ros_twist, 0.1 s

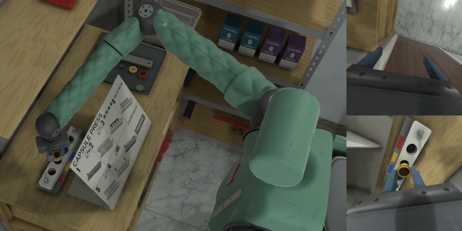R 783 -111 101, 0 0 -100, 83 56 0, 36. L 887 233 208, 0 0 -100, 0 100 0, 110. Base. Camera 287 568 1635, 7 -54 -84, -96 -27 10

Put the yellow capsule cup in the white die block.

right_twist: {linear: {x: 0.000, y: -0.001, z: -0.109}, angular: {x: 0.00, y: 0.00, z: 0.00}}
right_gripper: {position: 0.034}
left_twist: {linear: {x: 0.005, y: 0.001, z: -0.005}, angular: {x: 0.00, y: 0.00, z: 0.00}}
left_gripper: {position: 0.110}
cmd_vel: {linear: {x: 0.000, y: 0.000}, angular: {z: 0.00}}
